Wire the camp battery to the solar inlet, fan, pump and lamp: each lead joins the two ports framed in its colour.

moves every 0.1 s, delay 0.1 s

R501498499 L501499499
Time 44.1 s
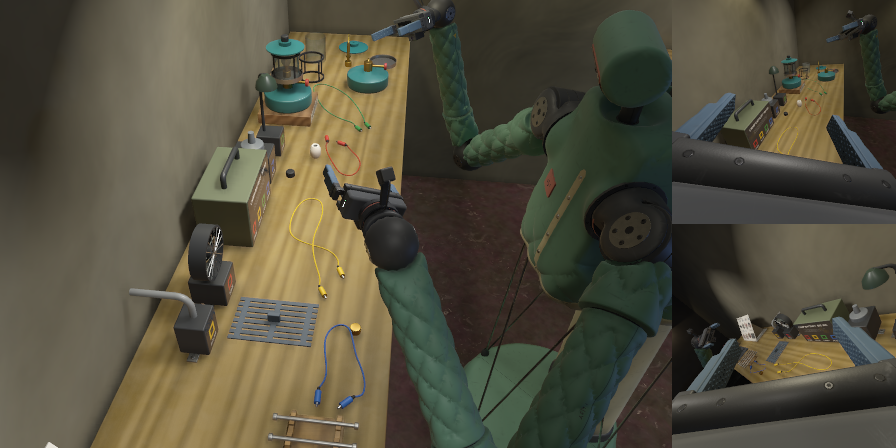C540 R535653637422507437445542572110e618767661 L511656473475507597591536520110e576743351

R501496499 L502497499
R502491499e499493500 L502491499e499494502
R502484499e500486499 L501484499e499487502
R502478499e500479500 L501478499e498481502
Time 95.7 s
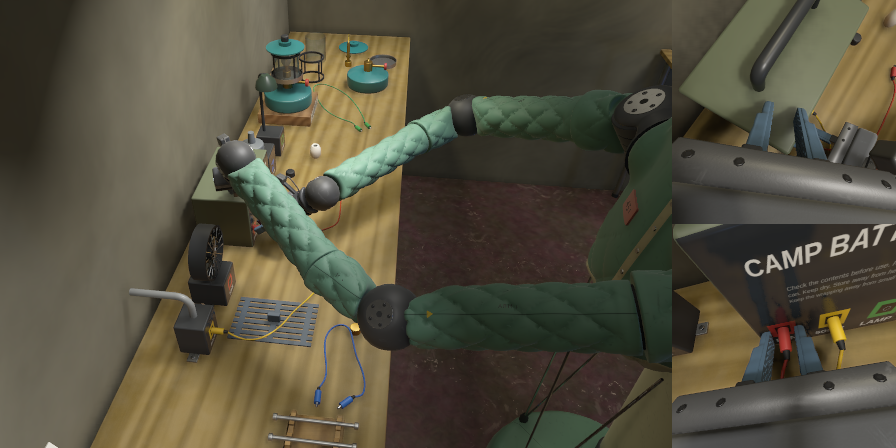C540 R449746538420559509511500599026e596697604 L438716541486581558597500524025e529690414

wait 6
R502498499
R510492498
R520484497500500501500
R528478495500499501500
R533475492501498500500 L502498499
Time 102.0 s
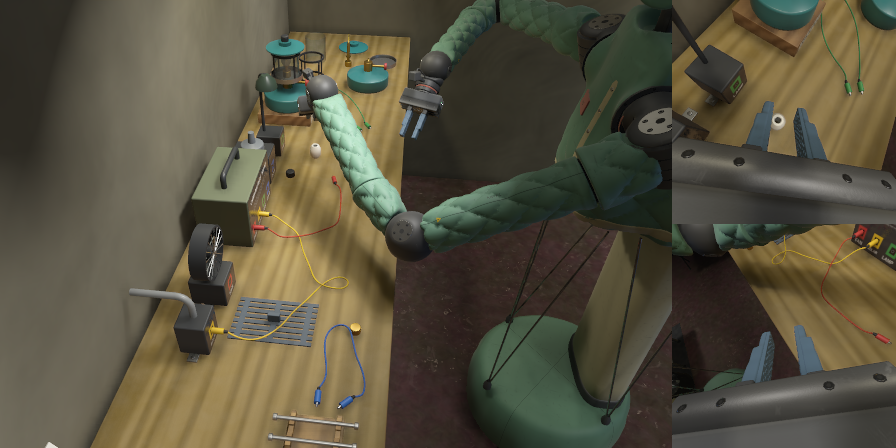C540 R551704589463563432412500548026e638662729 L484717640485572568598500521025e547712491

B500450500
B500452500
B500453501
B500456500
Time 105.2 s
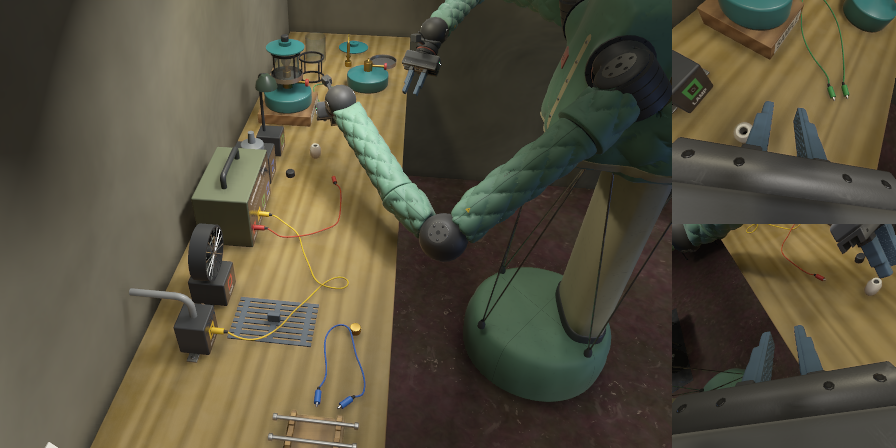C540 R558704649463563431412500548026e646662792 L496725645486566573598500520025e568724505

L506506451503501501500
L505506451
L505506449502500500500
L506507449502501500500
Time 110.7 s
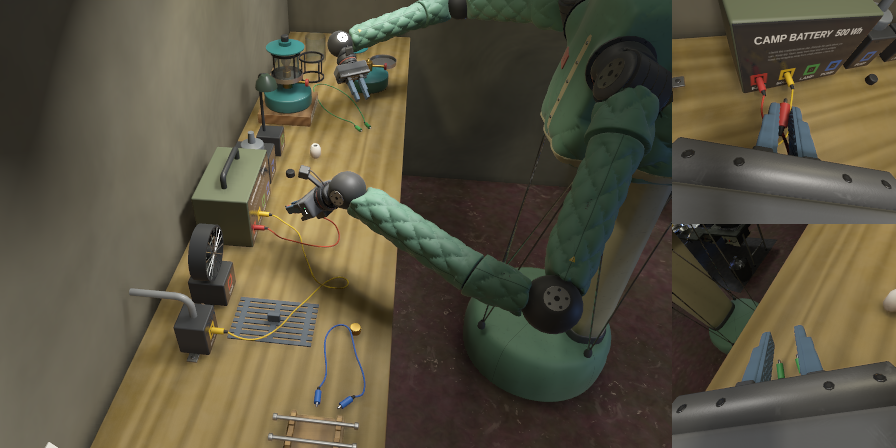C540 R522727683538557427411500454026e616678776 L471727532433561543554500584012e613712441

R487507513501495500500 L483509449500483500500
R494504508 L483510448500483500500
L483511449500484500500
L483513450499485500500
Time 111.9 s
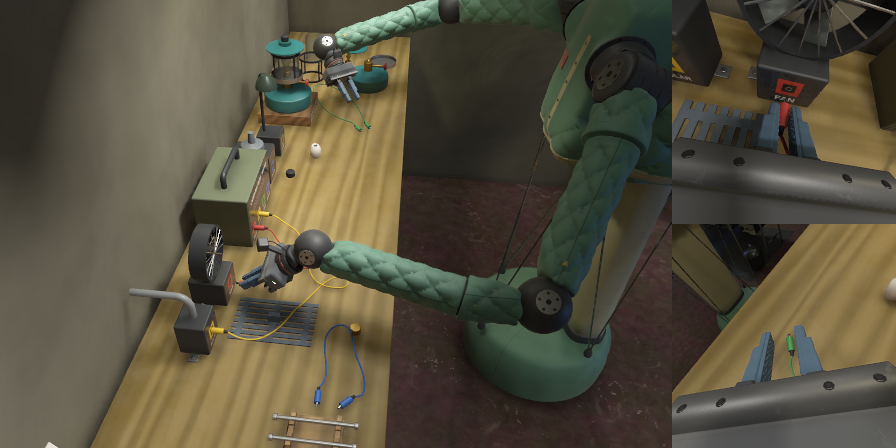C540 R516731689545558432417500445026e609679771 L445746486421561510513500599012e611719447

L502498501500499500500
L501498501
hold
hold
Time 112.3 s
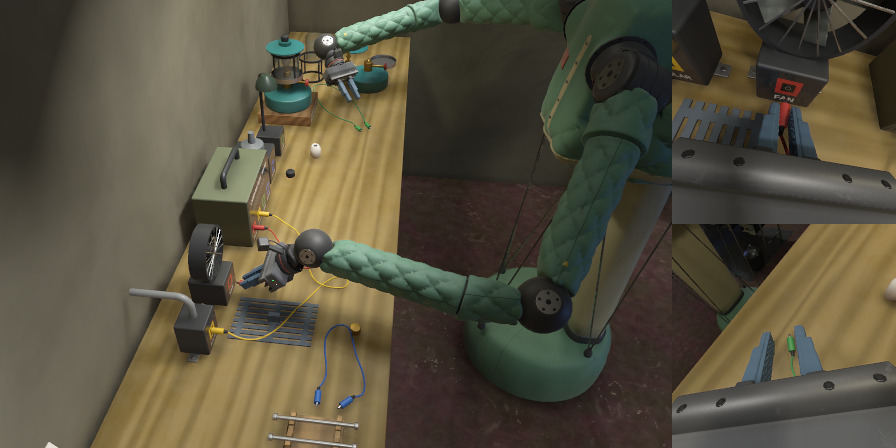C540 R516731689545558432416500445026e609679771 L446746487421561509512500599012e611719447

hold
R501499501
R502499502
L502498501
hold
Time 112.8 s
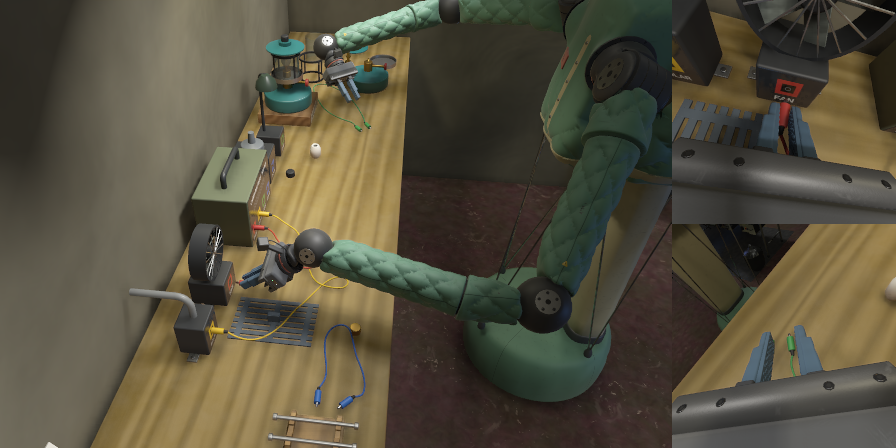C540 R516731689545558432416500445026e609679771 L446746487421561509512500599012e611719447

hold
hold
L499498500
L497498501
L496497502500499500500
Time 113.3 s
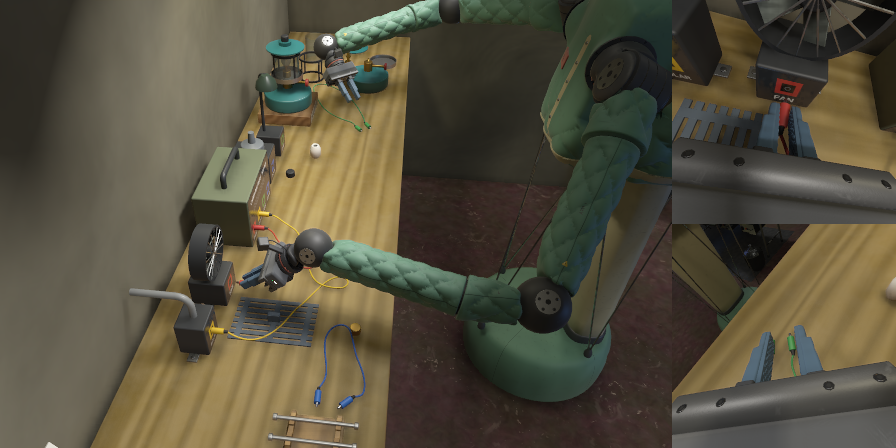C540 R516731689545558432416500445026e609679771 L445746487421561509512500599012e611719447

L496497502
L496498501
L496498500
L496498500
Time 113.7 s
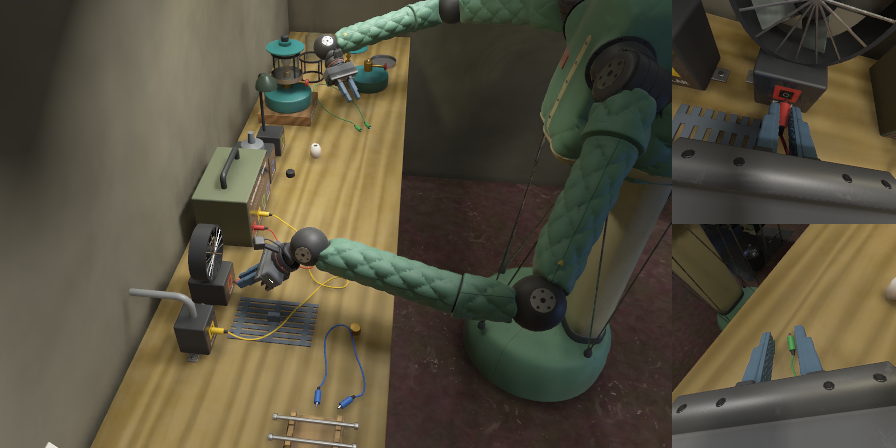C540 R516731689545558432416500445026e609679771 L443746487421561509511500599012e609719449

L496498501
L495498502
L495498502
L494498501
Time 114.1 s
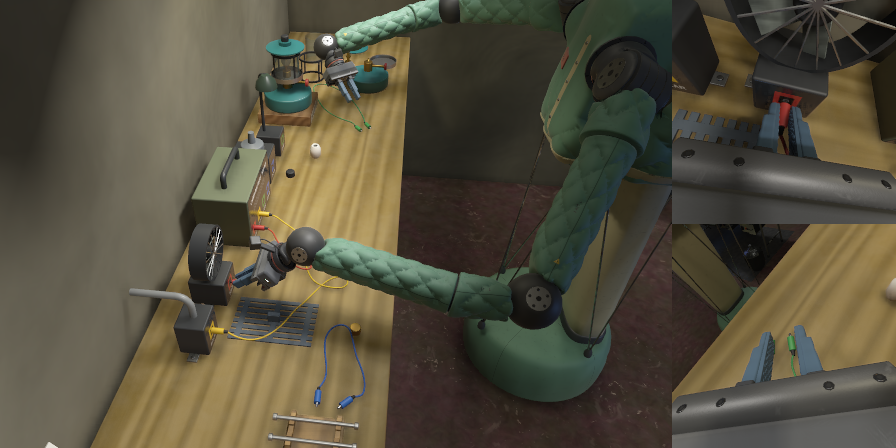C540 R516731689545558432416500445026e609679771 L441746487422561509511500599012e607719450

L493498501
L492498501
L492498501
L490498501
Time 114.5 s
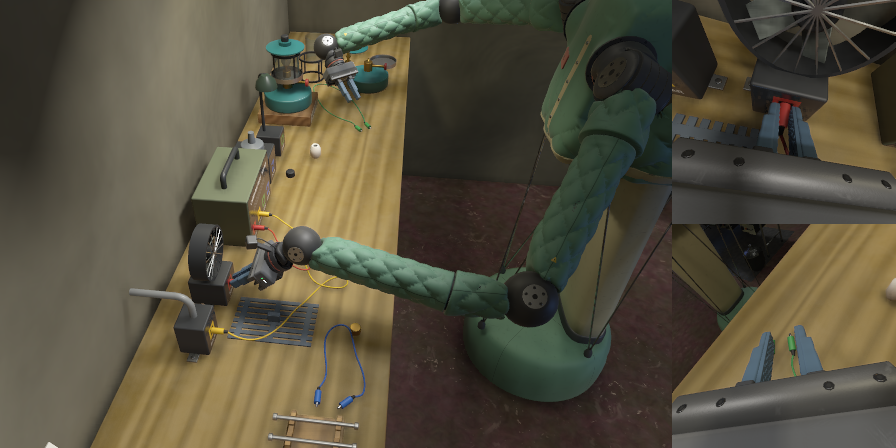C540 R516731689545558432417500445026e609679771 L440746488422562509511500599012e605719451

L500499500500500500500
L501498500500500502500
L500498501
hold
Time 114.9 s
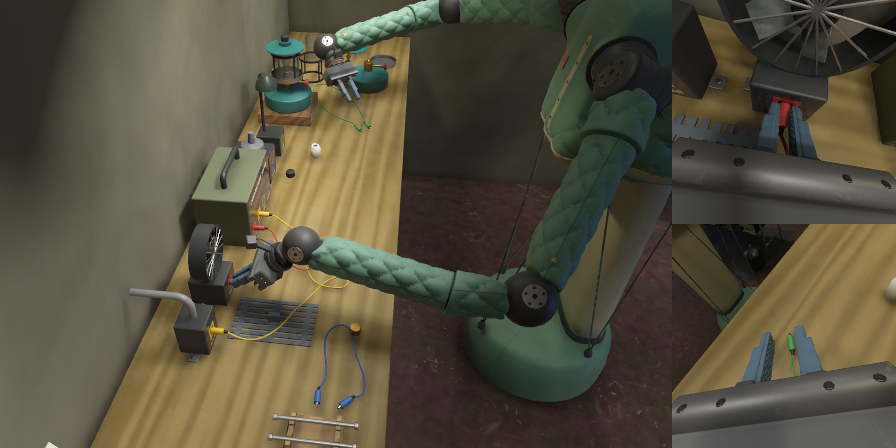C540 R516732689545557432416500445026e609680771 L440746488422562509511500599012e605719451

hold
hold
L501498502
L503498501500500502500
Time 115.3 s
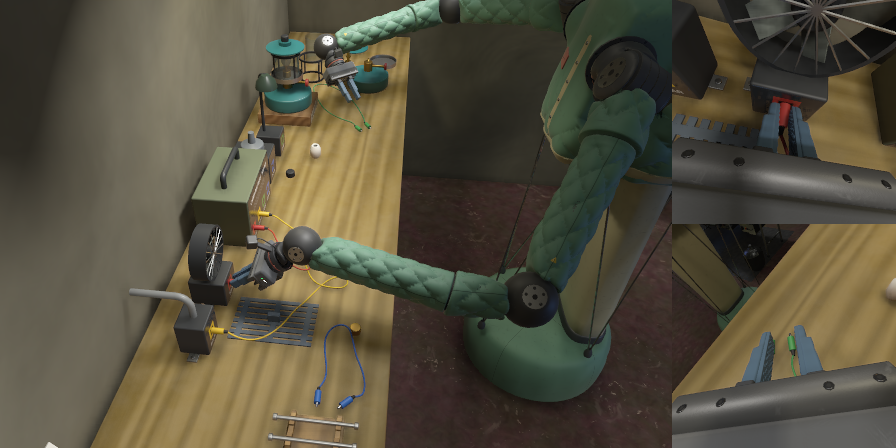C540 R516731689545558432416500445026e609679771 L440746488422562509511500599012e605719451

hold
L504497501500500500500
hold
hold
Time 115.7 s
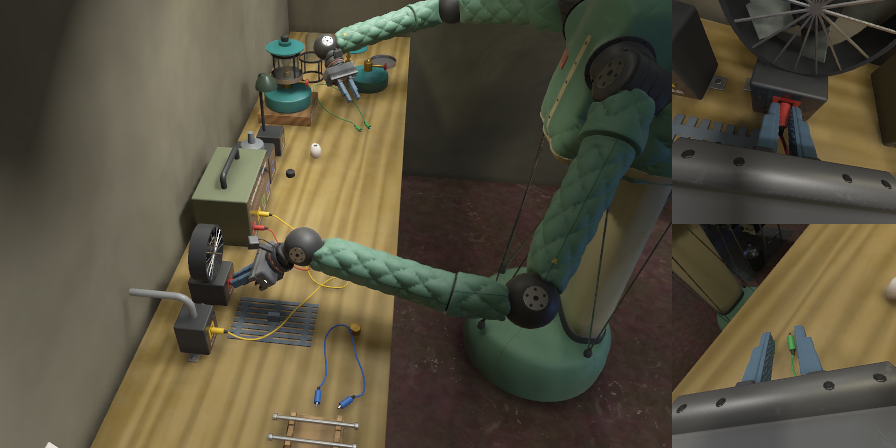C540 R516731689545558432416500445026e610679771 L440746488421561508511501599012e606720451

L502497501500500500500
hold
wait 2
R503510497502500502500 L502497500500500501514
R504522493505500503500
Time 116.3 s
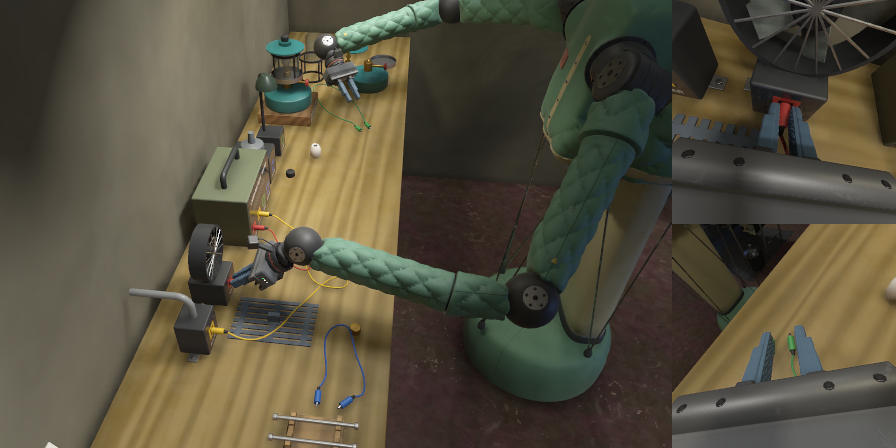C540 R516731689545558432416500445026e610679771 L440746488421561508511501599012e606720451

R505525493504500503500 L502497500500500500500
R504520495502500502500
R503511498
hold
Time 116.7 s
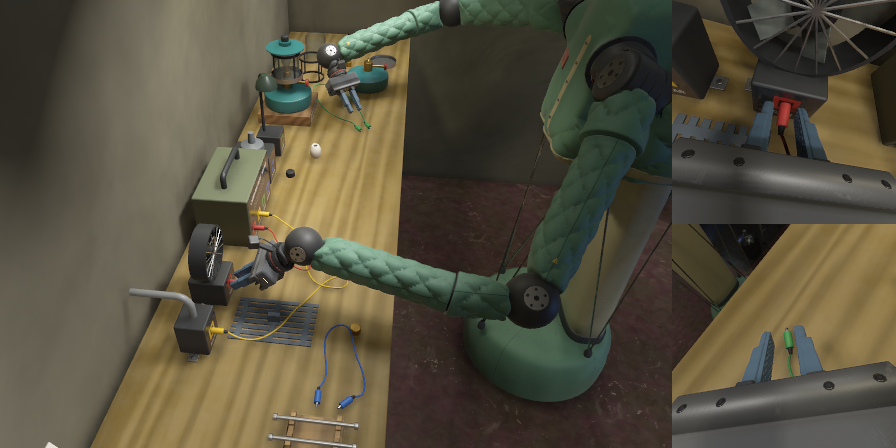C540 R518741686543563435417500445026e610682770 L440745487421561508511501599026e606720451

R501499501
R501499501
R501500500
R504508497
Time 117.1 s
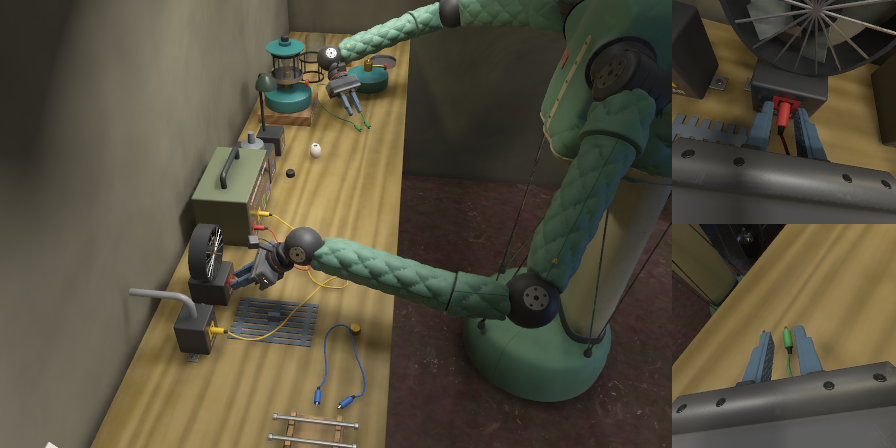C540 R518743686543563435417500445026e610683770 L440745488421561508511501599026e606720451

R507516494
R508521493
R506521493
R504518496e493508492
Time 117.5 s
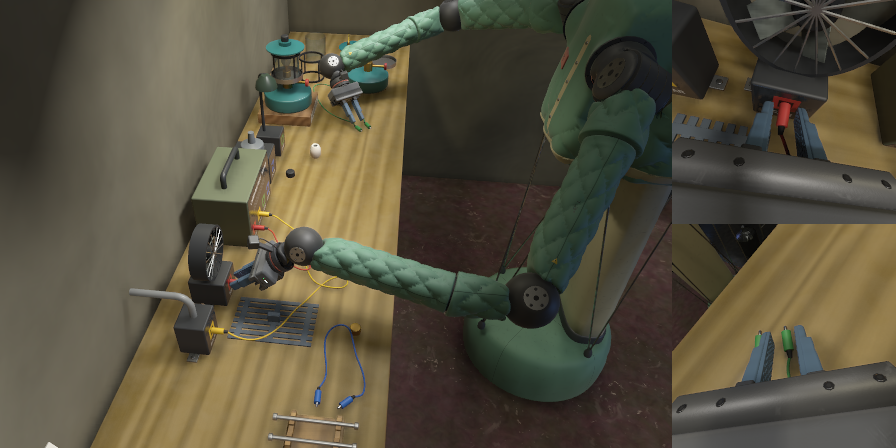C540 R520750683543563435417500445026e610686769 L440745488421561508511501599026e606720451

R503512499
R501505500
hold
hold
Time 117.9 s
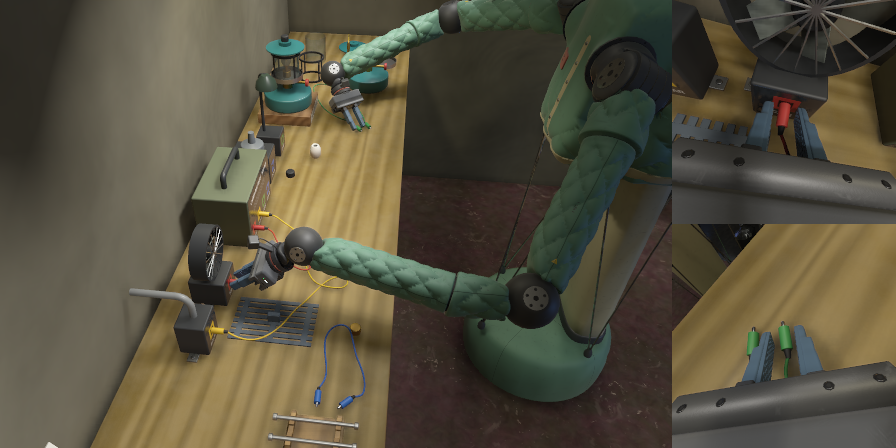C540 R521755683543563435417500445026e610688768 L440745488421561508511501599026e606720451

R501498500500500500474
hold
hold
hold
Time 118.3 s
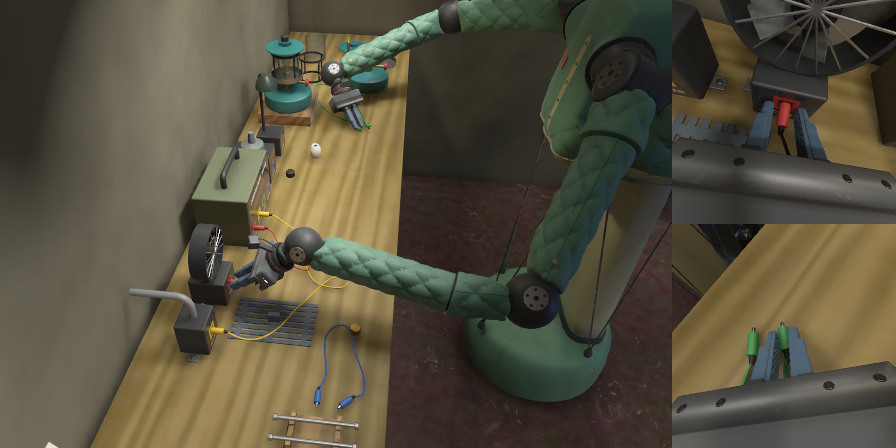C540 R521755683543563435417500445013e610688768 L440745488421561508511501599026e606720451

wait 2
R501487501 L512490499
R501474500 L524482496
R502462498500503501500 L531478489500496498500
R503457496500507500500 L533480482500492496500
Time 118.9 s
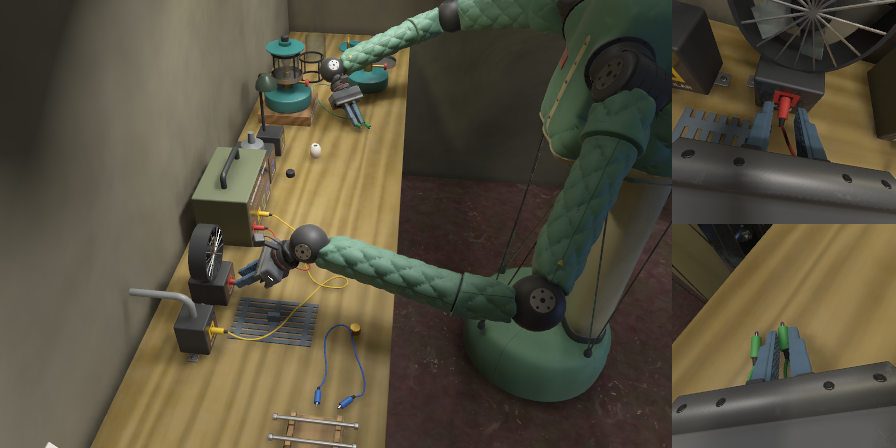C540 R520750682543563435416500445013e610686769 L445742487421561508510501599026e610718447

R502458494500511500500 L527487479500488495500
R501463491500515500500e510488510 L519494478500485493500
R500469490499517500500e512488511 L514498478501483492500
R501471489499518500500 L514497479501482493500
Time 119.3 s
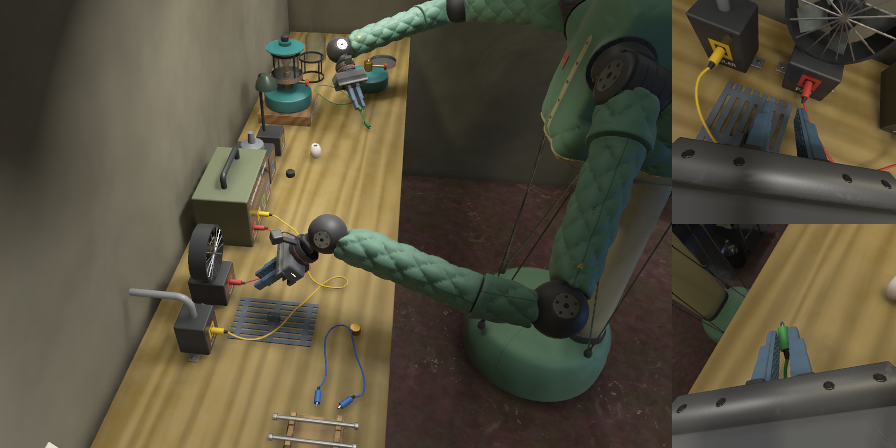C540 R521732679531564430409500460013e616679775 L456737478426567495493500600026e617716442

R502472488499518500500 L515498479501482494500
R503471488500518500500 L516497477501482495500
R503471488500519500500 L517497476501481495500
R502471487500519500500 L517497477502481496500
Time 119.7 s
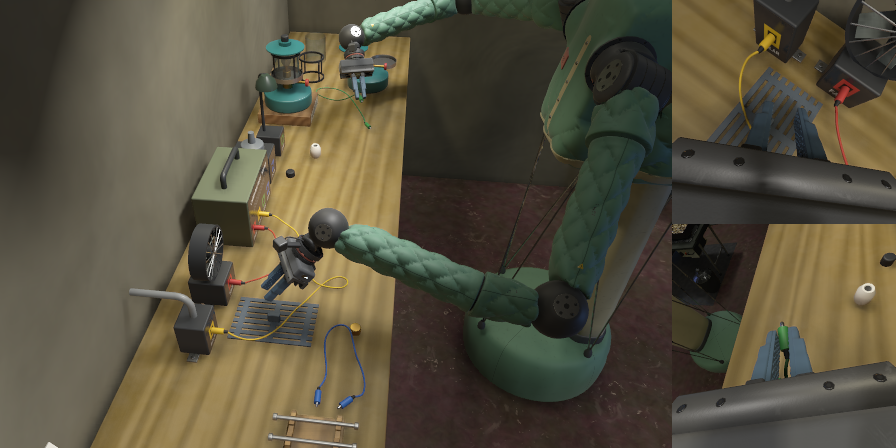C540 R521720674511563424401500485013e624674781 L462737468436573478467500594026e617716442

R501472488499518500500 L516497477501481497500
R500473488499518500500 L516497477501481498500
R499474487500518500500 L516496478500481500500e496490496
R497474485500518501500 L516496477499481501500e496477487
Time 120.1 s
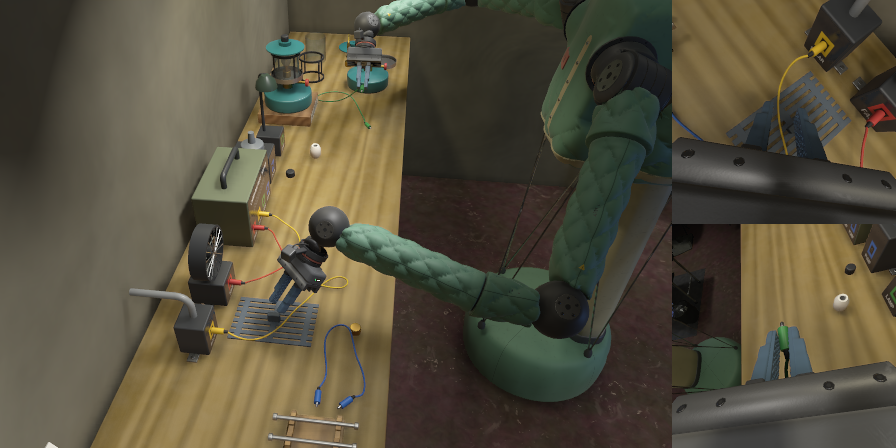C540 R521708668490563423401500514013e630668785 L469736458448577463441500581026e617717442

R493478483500518501500 L516495477498482501500e495472485
R488483481500518500500 L517496477498482501500e494473487
R482491482500518500500 L516496478497482502500e493475490
R477500484500518500500 L515496478496482503500e492477492
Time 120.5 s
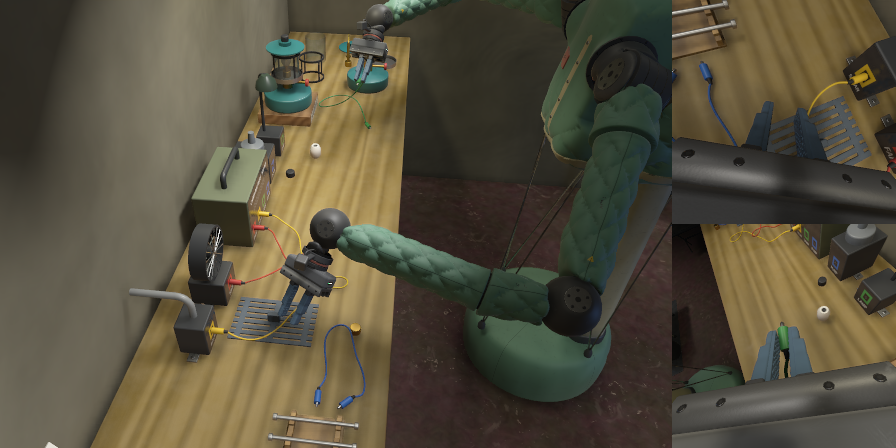C540 R518699660468563429409500540013e628662786 L476735448459575448421500561026e618704434

R476507486500518500500 L516495478495482503500e491478493
R477511490500519500500 L516494479494483503500e490479495
R477514492500519500500 L516493480493483503500e489482498
R477516493500519501500 L517493479493483502500e488484500
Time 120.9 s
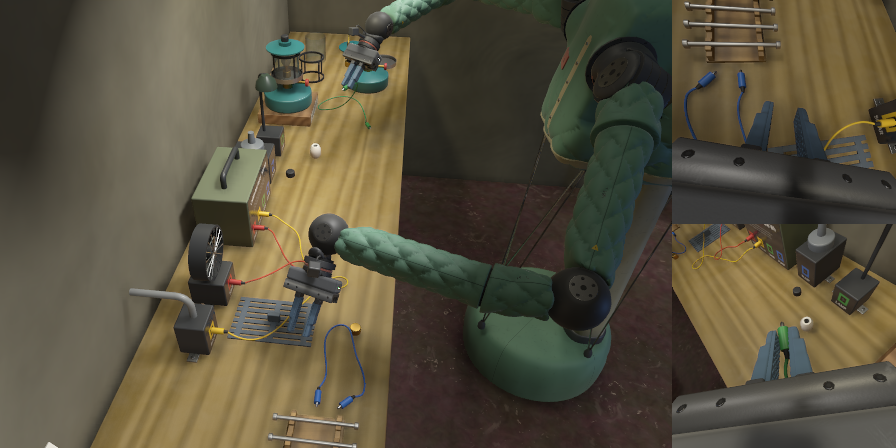C540 R507702654451564441423500564013e619661781 L482734438472569433407500538026e616693429

R478518494500519501500 L518495478493483501500e488487501
R478518495500519500500 L518494477493485501500e490489501
R478517496500519500500 L517494479494489501500e494489499
R479518496500518500500 L515495482497493501500e498488497
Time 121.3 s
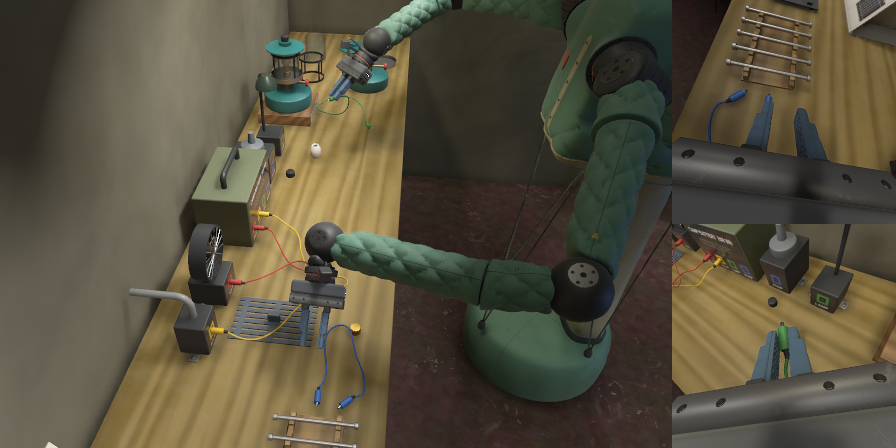C540 R496710650436563457444500583013e610669774 L490732428489560421401500513026e614684427

R480519496500518500500 L510496489499497500500e498494499
R480518497500519500500 L504497497
R481519498500518500500
R481520498501518500500
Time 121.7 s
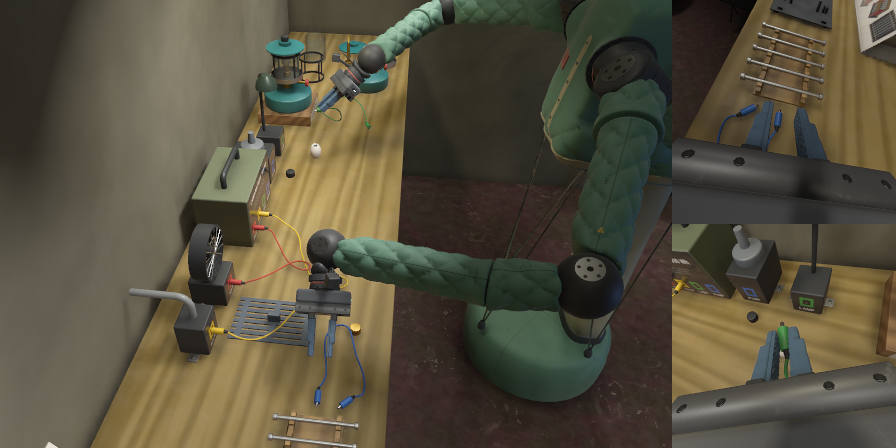C540 R486719648426563478472500596013e599683762 L494731422494558419400500507026e616680425

R482520498501518500500e478523470
R484521498500518500500e479521470
R484526500500516500500e481522469
R484531502501515500500e484523470
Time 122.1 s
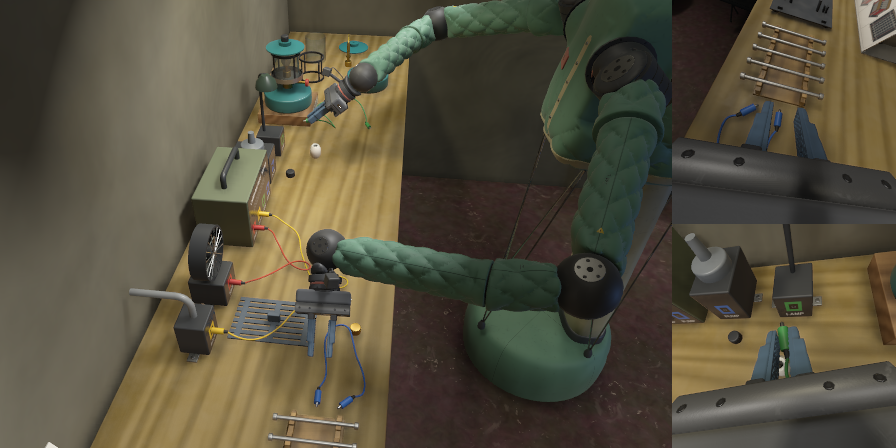C540 R478727647423563496495500600013e593690753 L494731422494558419400500507026e616680425

R483532503500511500500e487521473
R482530504500506500500e491517478
R482523504e492512482
R484513503e492506486
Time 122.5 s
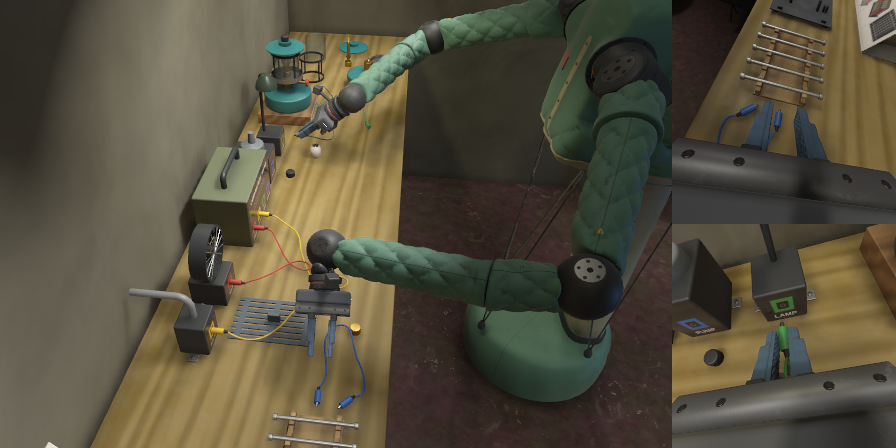C540 R470742648423564509511500599013e589698743 L494731422494558419400500507026e616680425

R491506502e493503490
hold
hold
hold
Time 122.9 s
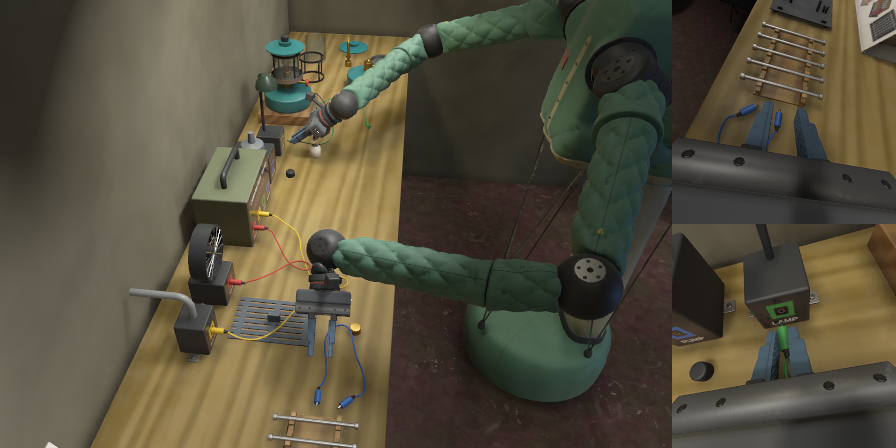C540 R465746648423563509511500599013e587699741 L494731422494558419400500507026e616680425

hold
hold
L500498501
hold
L501498501
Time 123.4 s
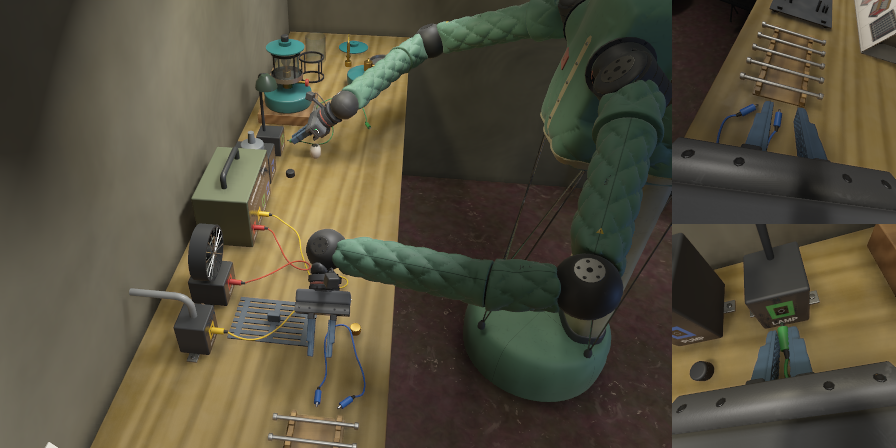C540 R465746648423563509511500599013e587699741 L494731422494558419400500507026e616680425

R501498501
hold
L501498501
R500498502500501501500
R498498502500502502500
R496498502
R495498502500501501500
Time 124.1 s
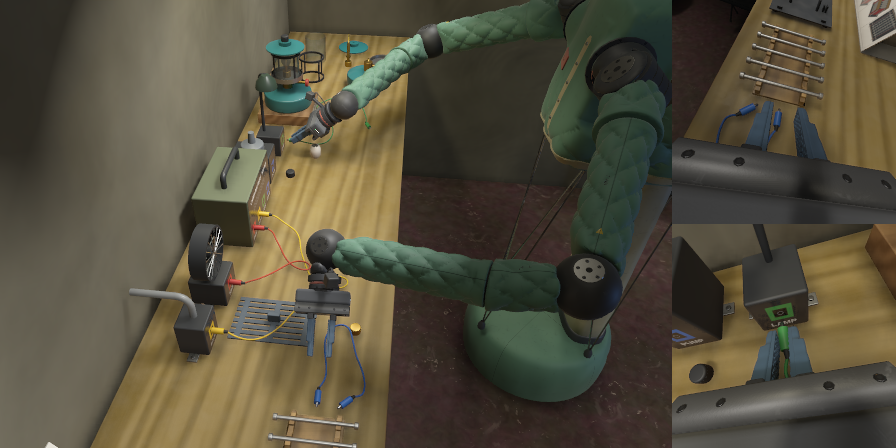C540 R464746649422562510513500599013e587699740 L493731422494558419400500507026e615680425

R495498501
R496499501
R496498501
R496498502
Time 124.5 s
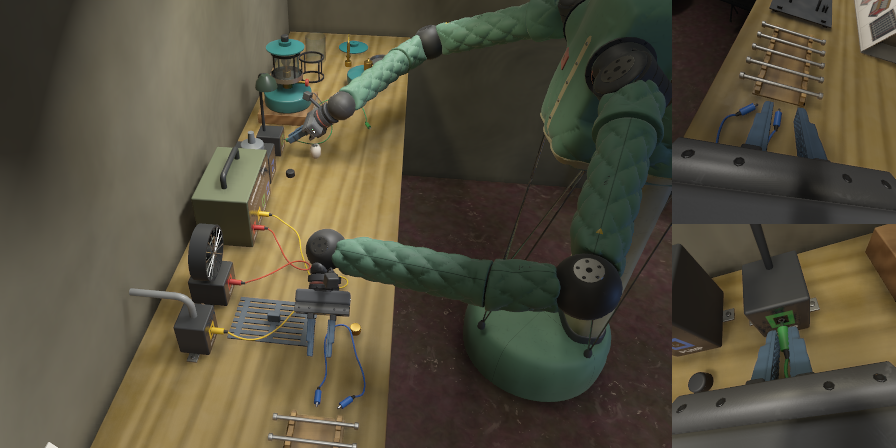C540 R462746649422562511514500599013e587699739 L493732422494558419400500507026e615680425

R495498501
R495498502
R494498502
R492498503
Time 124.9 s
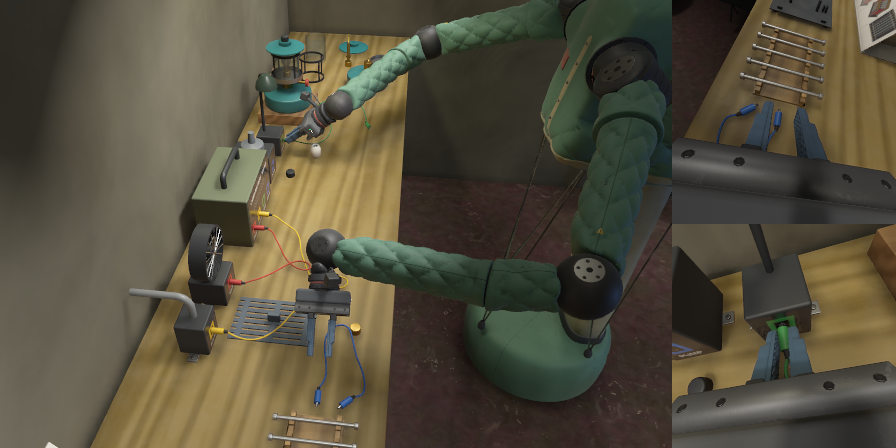C540 R460746649423563511514500599013e586699738 L494731422494558419400500507026e615680425

R490498503
R490498503
R490498503
R488498503
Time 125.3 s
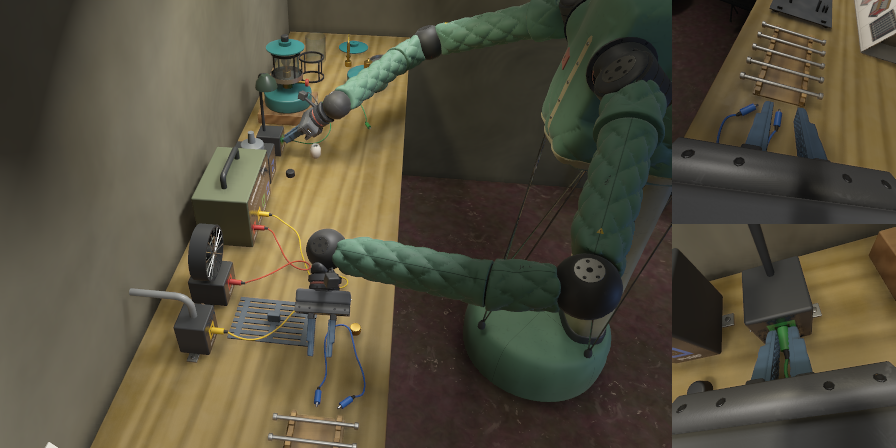C540 R459746649423563511513499599013e585699738 L494731422494558419400500507026e615680425

R500499501500500501500
hold
hold
R500498501
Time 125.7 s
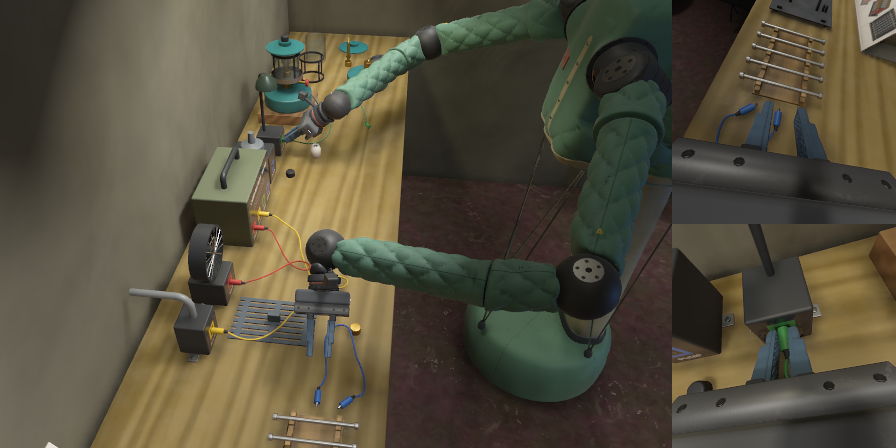C540 R459746649423563511513499599013e585699738 L493732422494558419400500507026e615680425

hold
hold
R501498501500500502500
R503498501
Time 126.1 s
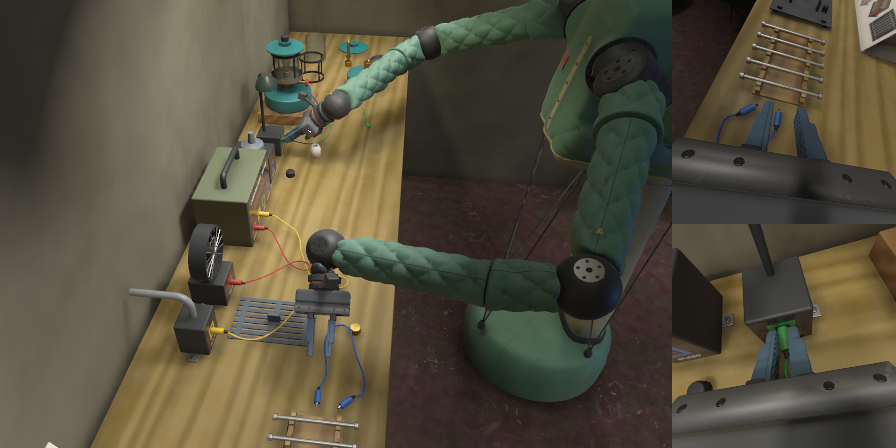C540 R459746649423563511513499599013e585699738 L493731422494558419400500507026e615680425

hold
hold
R503498501500500500514 L501508497
L501520493
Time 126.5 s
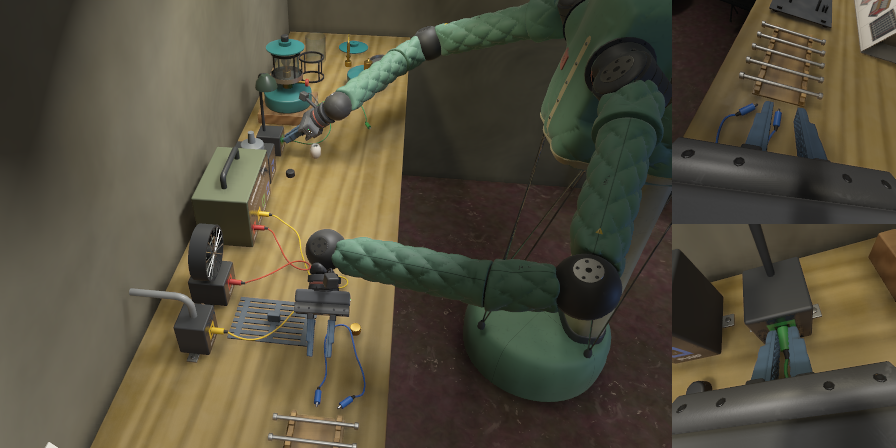C540 R459746649422562511513499599013e586700738 L493732422494558419400500507026e615680425

L501523493
L500520495
L500510498
L501502500
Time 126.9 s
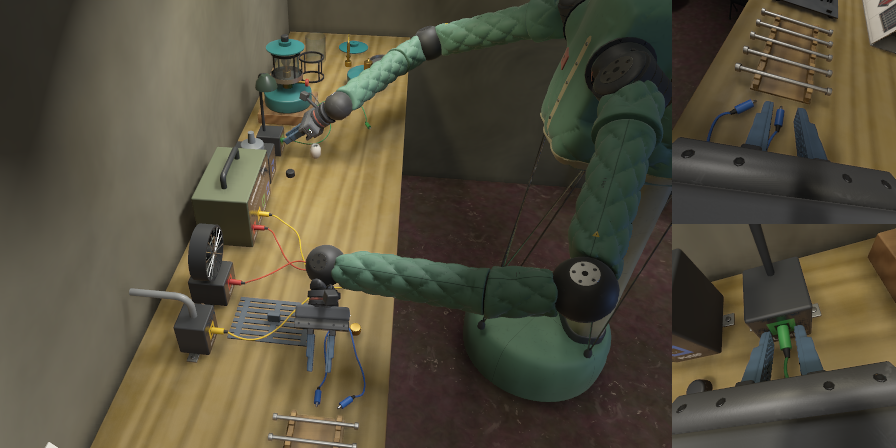C540 R460745649422561511513499599027e586700738 L493741419494558419400500507026e615683426

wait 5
R501498501
hold
L502497501
hold
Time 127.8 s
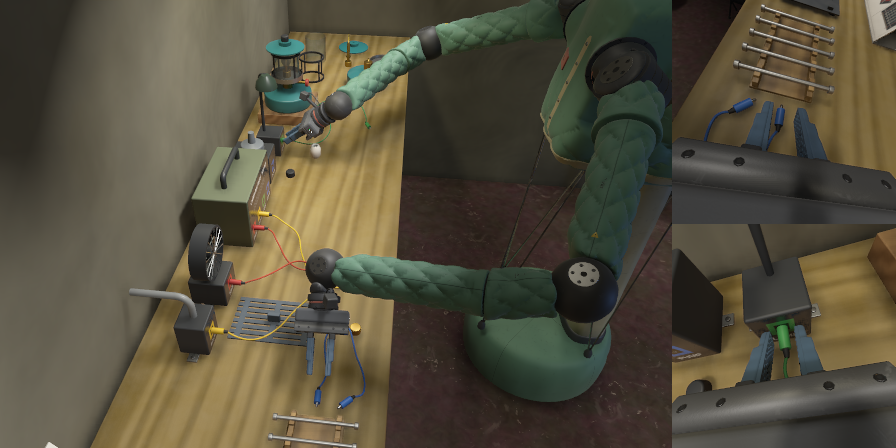C540 R459746649422562511513499599027e586700738 L493742419494558419400500507026e615683426

hold
hold
L500507496
L499517491
L498522490
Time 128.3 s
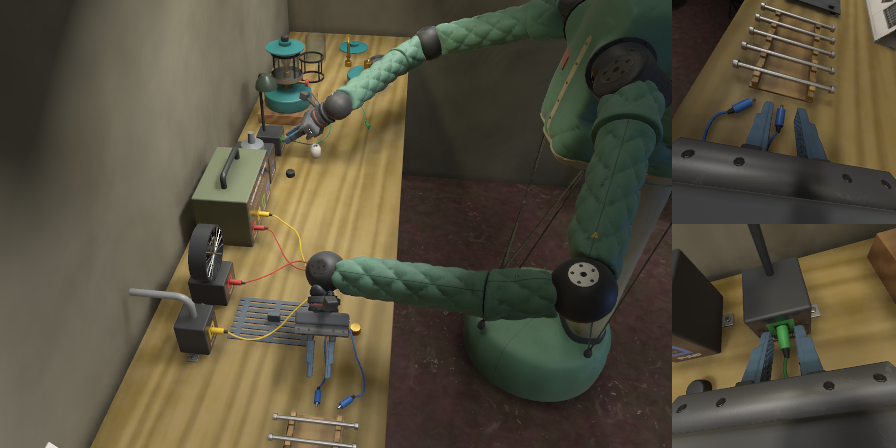C540 R460745649422562511513499599027e586700738 L493745418494558419400500507026e615684426

L499521491
L500517495
L501510499
L501504501
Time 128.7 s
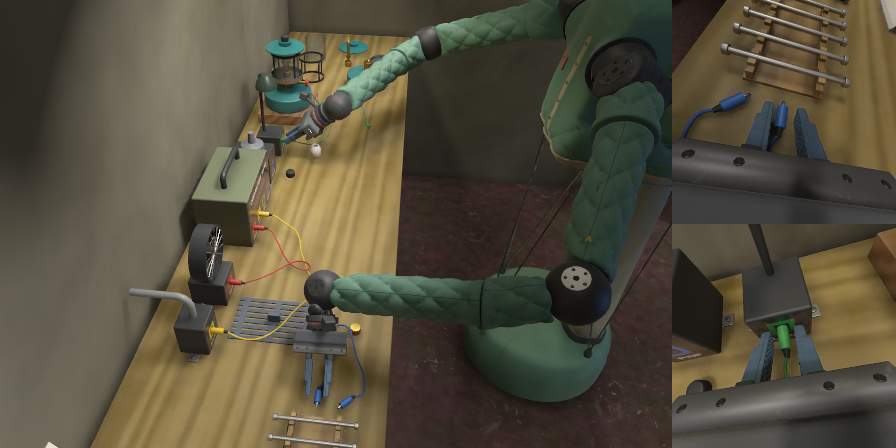C540 R459746649422562511513499599027e586700738 L492754414494558419400500507026e614687428

hold
hold
L501497501499500500474
hold
hold
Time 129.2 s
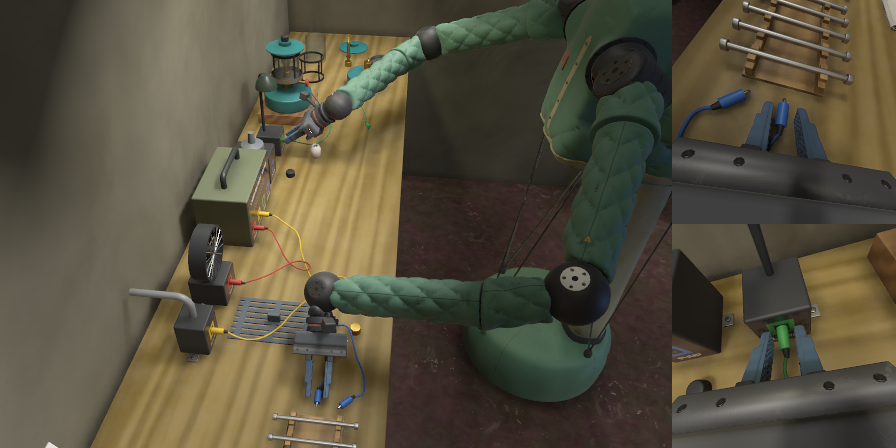C540 R460745649422562511513499599027e586700738 L492755414494557418400500507026e614688428

hold
hold
hold
L501485500
L501472501
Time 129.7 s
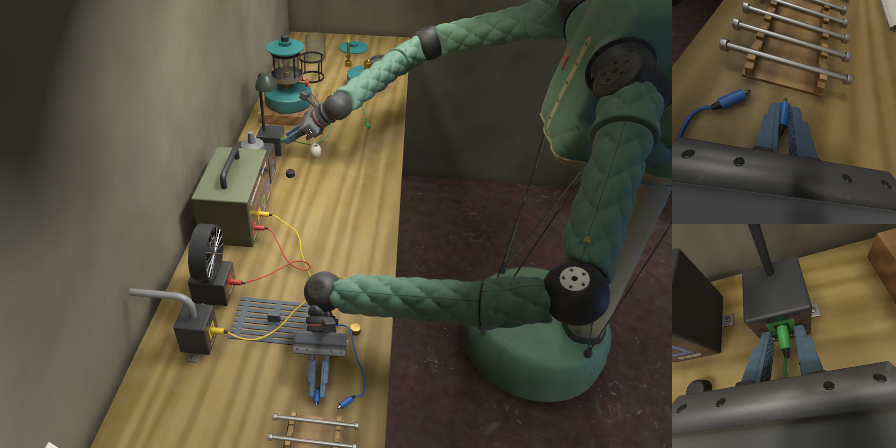C540 R459746649422562511513499599027e586700738 L492755414494557418400500507012e614688428

L501461502
L502453502500501501500
L502447504500502501500
L502447506500503500500
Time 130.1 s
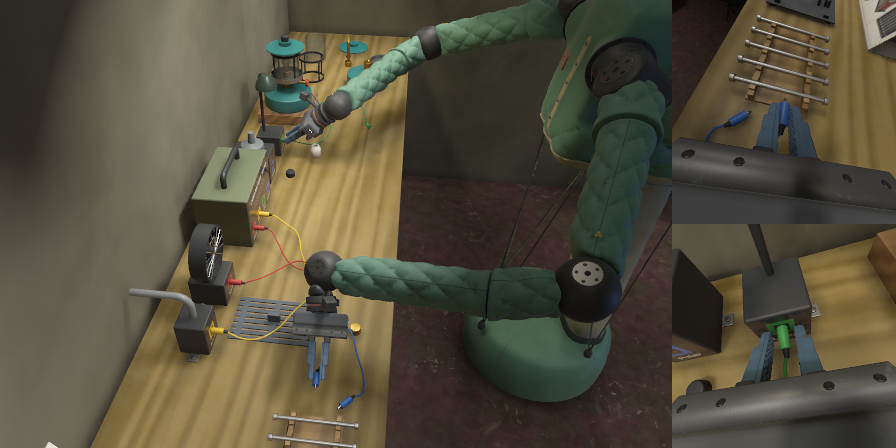C540 R459746649422562511513499599027e586700738 L492737415492557418400499509012e616682425

L502445508500504500500
L502446509500505501500
L502445509500506501500
L502444509500507501500
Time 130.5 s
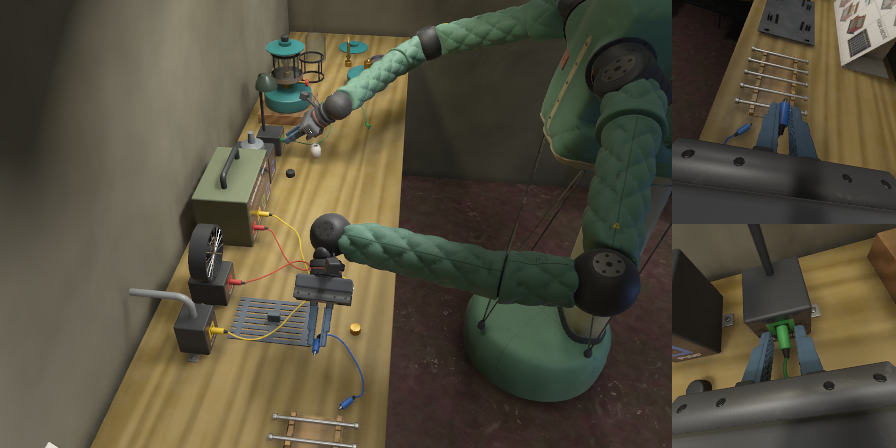C540 R459746649422562511513499599027e586700738 L492714418486557419401499516012e620673421

L502443509500508502500e503481495
L501443510501509502500e502482496
L501444510501509502500
L502443510500509502500
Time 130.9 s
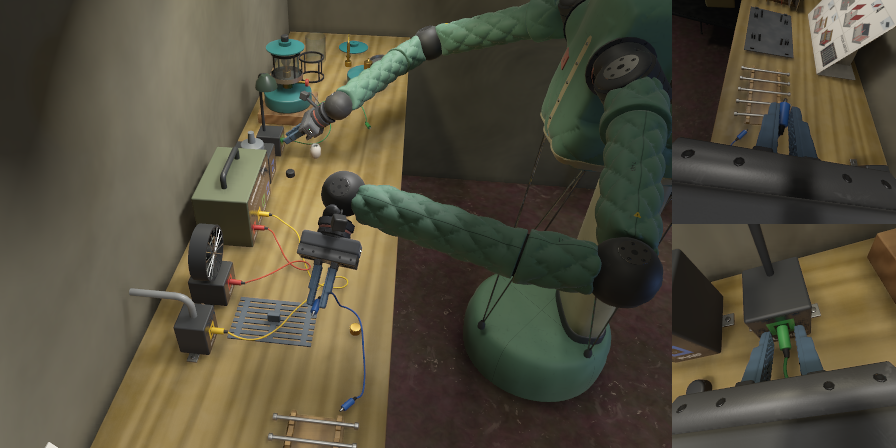C540 R460745649422562511513499599027e586700738 L493689422475558422404496528012e624664418

L501444511500509501500
L502445512500509501500
L502445515501510502500
L502447520501510502500
